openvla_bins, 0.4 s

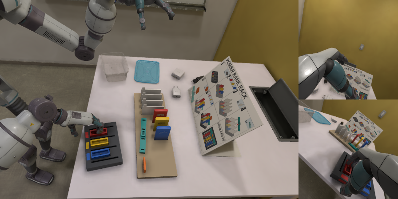R -298 153 921, -2 68 73, 97 -17 18, 84, tips 21 6 153, 34 110 154, 9 110 154. L 34 -343 830, 46 89 -2, -87 45 -22, 119, tips 21 14 152, 30 -130 154, 6 -130 154. Base. Camera 876, 10 -67 -74

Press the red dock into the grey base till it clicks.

142 136 97 128 128 128 148 128 131 128 128 125 128 128 126 128 128 128 128 128 128 128 255 128 128 128 128 128 128 128 128 128 128 128 128
